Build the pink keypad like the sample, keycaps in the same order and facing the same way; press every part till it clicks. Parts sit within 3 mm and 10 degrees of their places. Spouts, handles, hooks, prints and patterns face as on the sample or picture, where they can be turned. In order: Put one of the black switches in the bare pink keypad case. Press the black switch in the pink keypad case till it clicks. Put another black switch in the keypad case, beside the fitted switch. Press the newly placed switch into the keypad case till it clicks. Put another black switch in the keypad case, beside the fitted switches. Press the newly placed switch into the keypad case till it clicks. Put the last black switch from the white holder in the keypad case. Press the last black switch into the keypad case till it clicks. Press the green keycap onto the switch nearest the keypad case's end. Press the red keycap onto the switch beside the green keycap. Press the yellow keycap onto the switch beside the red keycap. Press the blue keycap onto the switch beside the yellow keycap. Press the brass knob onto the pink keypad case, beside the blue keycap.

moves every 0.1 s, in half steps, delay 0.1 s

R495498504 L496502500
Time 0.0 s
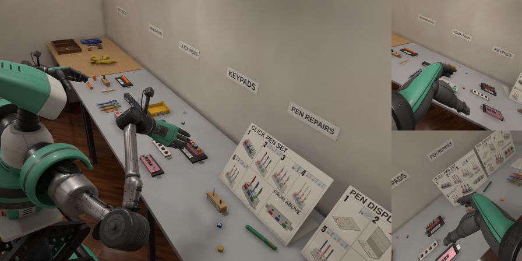C533 R490646474513559579593520469096t515488623i521606624m504606625r487607622l472604602e462649369 L370645570581553475464510407096t515512623i521394624m504394625r487393622l472396602e296704536

L496502500m500502500
Li498500500m500519499r500511501l500502501
Li496500500m500544485r500542494l502524507
Li495500500m502555462r502563467l506554496
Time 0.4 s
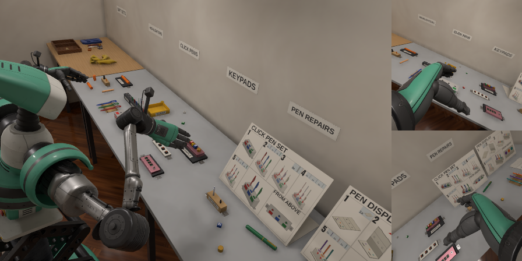C533 R490646474513559579593521469096t515488623i521606624m504606625r487607622l472604602e462649369 L370645570581553475464510407096t515512623i520394624m504406625r487400622l472398603e296704536

Lm502541456r503551448l507561468
Li498500500m502518469l505539455
Ll501511465
Lm500501494l500499483
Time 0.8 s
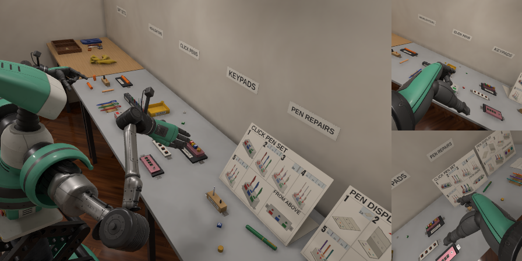C533 R490646474513559579593521469096t515488623i521606624m504606625r487607622l472604602e462649369 L370645570581553475464510407071t515512623i516396624m506456580r490460572l479462570e296704536

Lm500500495r500500495
R493492504e487484486 L496496500l501500497
R493476504e487472486 L495480498e492466506
R493456504501500497500e490460489 L492460497501500497500e487446502
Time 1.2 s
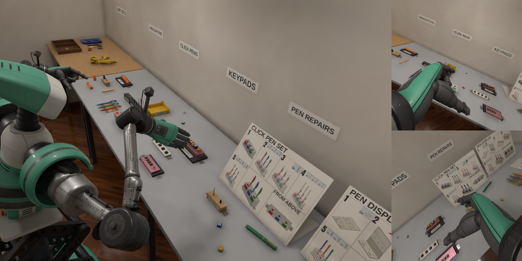C533 R489645474513559580593521469096t515488623i521606624m504606625r487607622l472604602e462649369 L370645570581553475464510407072t515512623i516395624m506456574r490460567l479461560e296703536

R493442504e497462499 L492448497e485434501
R491438504e505472511 L493446499e485428505
R495448507e501470506 L496452500e486430507
R499458507e495466498 L499460503e488438503
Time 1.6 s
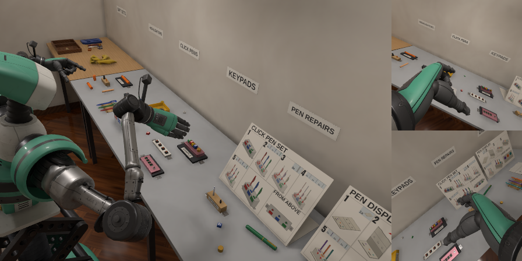C533 R489633473514559580593520470096t515488623i521606624m504606625r487607622l472604602e464644371 L369633569582552475464511407072t515512623i516395624m506456574r490460567l479461560e294693535

R499466507e490460489 L499468503e491444500
R498476505499500503500e483454479 L499478503e492452493
R498490505e485464478 L496494502499500503500e493468495
R496500506e488480484
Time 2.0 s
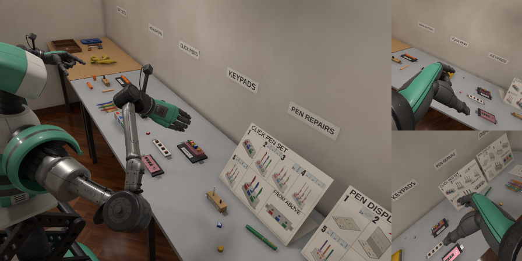C533 R489627474513559580593520470096t515488623i521606624m504606625r487607622l472604602e464638373 L370626570581552475464511407072t515512623i516395624m506456574r490460567l479461560e292683533

L496506502500500500500
hold
hold
hold
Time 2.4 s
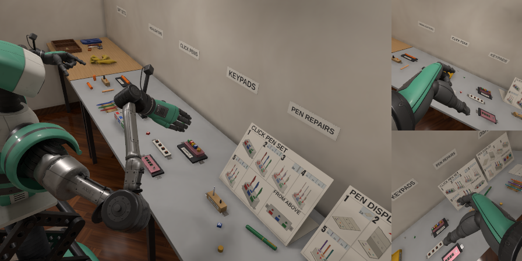C533 R490628474513559580593521469096t515488623i521606624m504606625r487607622l472604602e463637372 L370627570581553475464511407072t515512623i516395624m506456574r490460567l479461560e292683531

R495496503 B504504494
B511512483
B519521470
B527529459
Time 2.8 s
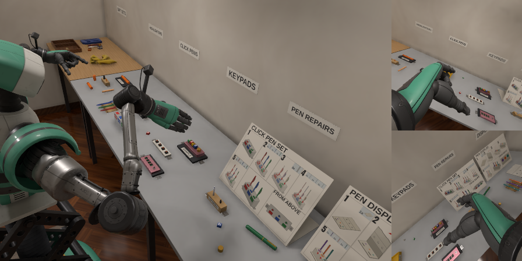C533 R490627472515559579592521467096t515488623i521606624m504606625r487607622l472604602e462637373 L374626572580553473462511408072t515512623i516395624m506456574r490460567l479461560e294683535

B534535449
B539540441
B542546437
B544547433
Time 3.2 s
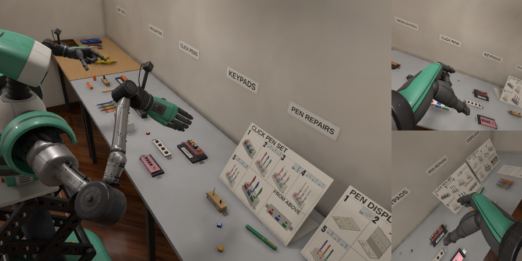C533 R492626474527559576586520453096t515488623i521606624m504606625r487607622l472604602e451636376 L391627589576552461448511415072t515512623i516395624m506456574r490460567l479461560e308682562

R513508498 B545545430
B544543432
B540539437
B535534445
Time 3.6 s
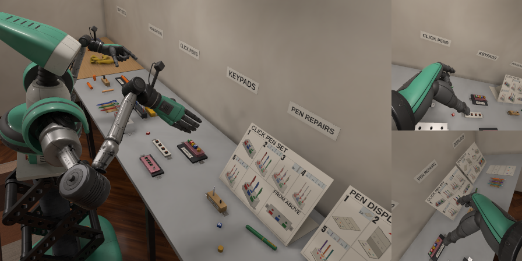C533 R500628475541560569575521437096t515488623i521606624m504606625r487607622l472604602e433633382 L424628607566553446433510427072t515512623i516394624m506456574r490460567l479461560e332682595

R488500484 B529529454
R500508491500500500500 B524524465
B517517478
R492502488 B508508490
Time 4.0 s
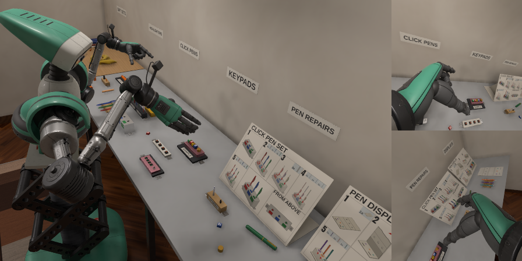C533 R501627472550560563567520428096t515488623i521606624m504606625r487607622l472604602e423632389 L442628612559553439424510436072t515512623i516394624m506456574r490460567l479461560e353682614

hold
R486500480
hold
hold
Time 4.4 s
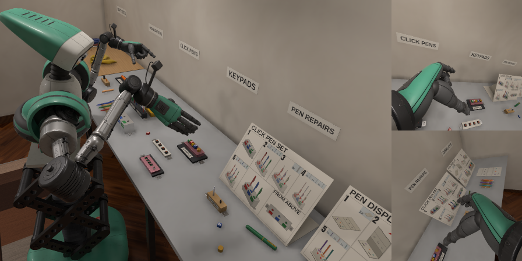C533 R500627470550559563566520428096t515488623i521606624m504606625r487607622l472604602e421631390 L442627611559553439424511436072t515512623i516394624m506456574r490460567l479461560e357682617

R499504498
hold
hold
hold
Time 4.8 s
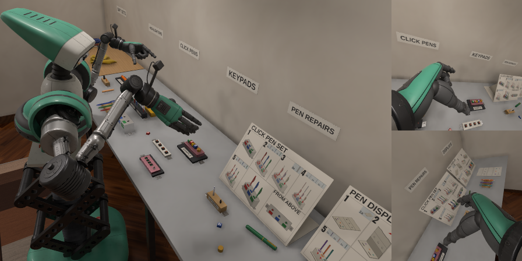C533 R501627471550560563566520428096t515488623i521606624m504606625r487607622l472604602e421631390 L443627613559553438424511436072t515512623i516394624m506456574r490460567l479461560e357682617

hold
hold
L510514493t500495501i500504501
L523528482t500490501i500510501
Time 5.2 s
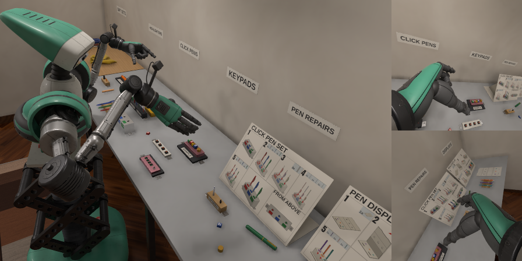C533 R501627471550560563566520428096t515488623i521606624m504606625r487607622l472604602e421630390 L443627612559553439424511436072t515512623i516395624m506456574r490460567l479461560e357682617

L540544467501500502500t500488501i500511501
L552554457503500501500t500489500i500513497
L561560448504500503500t500489494i500513488
L563564442504500505500t500488487i500514483
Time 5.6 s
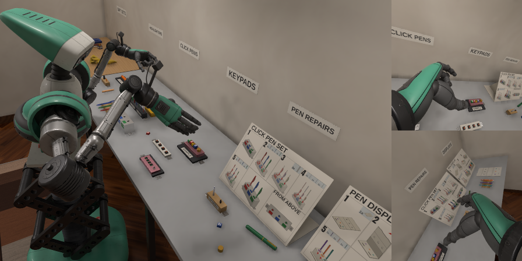C533 R501627471550560563566520428096t515488623i521606624m504606625r487607622l472604602e421631390 L453637605558554439423511437049t515498624i516411624m506456574r490460567l479461560e356685614

L562564436507502505500t501489483i501511486
L561564433510502506500t501491487i501510493
L559564429511502508500t501489494i501510499
L556564428512500512500t501489498i501505500
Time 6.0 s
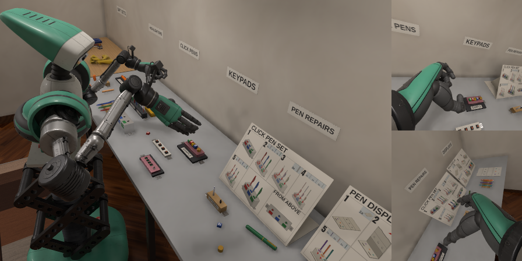C533 R501627471550560563566520428096t515488623i521606624m504606625r487607622l472604602e421631390 L467650593554560441422510438027t517484607i517427607m506456574r490460567l479461560e358685614

L553564425515500513500t500495499i500504500
L547566423517502512500i500502500
L542568422518502514500
L536570420520502517500t500498500
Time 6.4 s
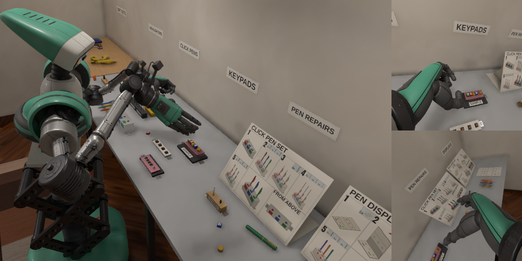C533 R501627471550560563566520428096t515488623i521606624m504606625r487607622l472604602e421631390 L478664578547571447420509440017t517476606i517432608m506456574r490460567l479461560e368685614

L531574422522504518500t500499500i500502499
L523578424523504520500t500495499i501507498m500500498r500499498l500500498
L513584427525504519500t501500500i500501500m501500500r500499500l500500499
L506588430526504521500t501499501i500498501m500500501l500500501
